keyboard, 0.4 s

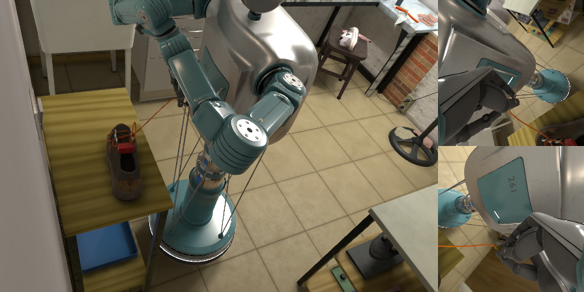R 44 648 793, 8 86 -51, 88 17 44, 6, tips 15 32 124, 15 62 126, 7 43 74. L 55 681 763, -27 96 12, -85 -17 -50, 0, tips 16 -39 124, 16 -58 125, 7 -44 67. Base. Camera 1010, 17 73 66, 97 -23 0

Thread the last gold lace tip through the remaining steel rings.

R> a3 f9 s1 k5 q6 l1
